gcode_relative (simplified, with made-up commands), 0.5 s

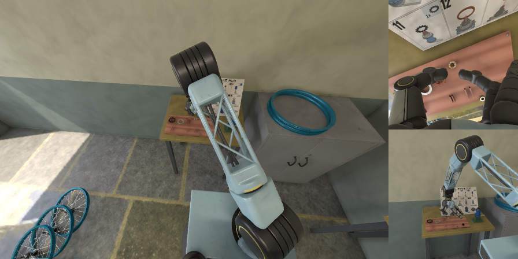R 772 262 46, 15 -7 -99, -43 -90 0, 22, tips 0 -24 158, 30 125 157, 0 22 160, -30 124 158. Camera 15 209 867, 60 5 -79, 8 -100 0

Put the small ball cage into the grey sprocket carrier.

G91 G1 X1.5 Y-0.6 Z-9.3 A0.6 B1.6 C0.0 S22.2
